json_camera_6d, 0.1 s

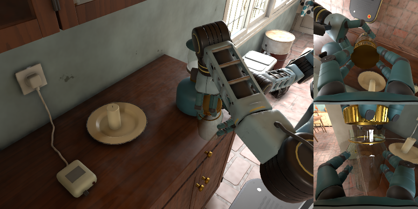R 170 53 775, -79 54 -28, -59 -56 59, 70, tips 19 -41 130, 19 45 131, -19 45 131, -19 -41 131. L 153 -3 706, 16 63 76, -37 75 -55, 47, tips 19 30 130, 19 -33 131, -19 -34 131, -19 32 130. Camera 661, 1 -76 -65
{"right": {"position": [0.170, 0.053, 0.775], "rotation": [-0.162, -0.627, -0.762, -0.586, -0.560, 0.586], "gripper": 0.070, "thumb": [0.019, -0.041, 0.130], "index": [0.019, 0.045, 0.131], "middle": [-0.019, 0.045, 0.131], "ring": [-0.019, -0.041, 0.131]}, "left": {"position": [0.153, -0.003, 0.706], "rotation": [0.914, 0.193, -0.356, -0.372, 0.749, -0.548], "gripper": 0.047, "thumb": [0.019, 0.030, 0.130], "index": [0.019, -0.033, 0.131], "middle": [-0.019, -0.034, 0.131], "ring": [-0.019, 0.032, 0.130]}}

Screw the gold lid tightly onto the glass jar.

{"right": {"position": [0.170, 0.052, 0.775], "rotation": [-0.162, -0.628, -0.761, -0.586, -0.560, 0.586], "gripper": 0.055, "thumb": [0.019, 0.005, 0.116], "index": [0.019, -0.021, 0.096], "middle": [-0.019, -0.021, 0.096], "ring": [-0.019, 0.022, 0.097]}, "left": {"position": [0.155, 0.003, 0.713], "rotation": [0.914, 0.193, -0.356, -0.372, 0.749, -0.548], "gripper": 0.032, "thumb": [0.018, -0.010, 0.111], "index": [0.019, 0.026, 0.089], "middle": [-0.019, 0.026, 0.090], "ring": [-0.019, -0.025, 0.091]}}
